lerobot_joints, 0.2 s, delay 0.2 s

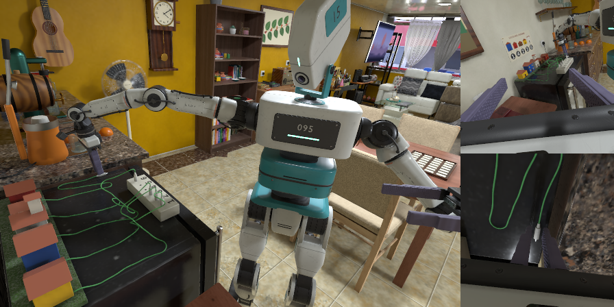R joints -55 110 -31 29 -7 78 -41, 200 -798 33, -10 7 -99, -50 -87 -1, 21. L joints 25 45 8 100 -50 88 -60, 422 213 290, 7 -100 -7, -99 -6 -15, 128. Torso joints 375. Base. Camera 962 -28 590, -88 -23 -42, -28 96 7
{"right_j1.pos": -54.8, "right_j2.pos": 110.0, "right_j3.pos": -31.4, "right_j4.pos": 29.0, "right_j5.pos": -6.9, "right_j6.pos": 77.9, "right_j7.pos": -41.0, "right_grip.pos": 16, "left_j1.pos": 25.4, "left_j2.pos": 45.1, "left_j3.pos": 8.5, "left_j4.pos": 100.4, "left_j5.pos": -50.0, "left_j6.pos": 87.9, "left_j7.pos": -59.6, "left_grip.pos": 100, "t1.pos": 375.1, "forward.pos": 0.0, "left.pos": 0.0, "turn_left.pos": 0.0}

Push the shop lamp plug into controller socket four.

{"right_j1.pos": -59.9, "right_j2.pos": 109.1, "right_j3.pos": -27.4, "right_j4.pos": 29.3, "right_j5.pos": -6.7, "right_j6.pos": 76.1, "right_j7.pos": -41.1, "right_grip.pos": 16, "left_j1.pos": 25.5, "left_j2.pos": 45.1, "left_j3.pos": 8.4, "left_j4.pos": 100.4, "left_j5.pos": -50.0, "left_j6.pos": 87.8, "left_j7.pos": -59.6, "left_grip.pos": 100, "t1.pos": 375.2, "forward.pos": 0.0, "left.pos": 0.0, "turn_left.pos": 0.0}
